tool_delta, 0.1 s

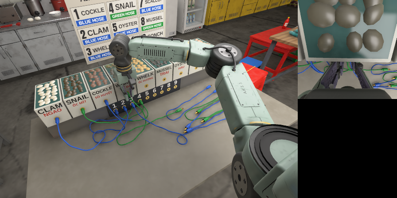R -126 478 576, -3 100 7, 88 -1 48, 19. Base. Camera 608, -4 67 75, 100 6 0

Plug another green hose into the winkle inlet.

R500500500500500500510 B500500500
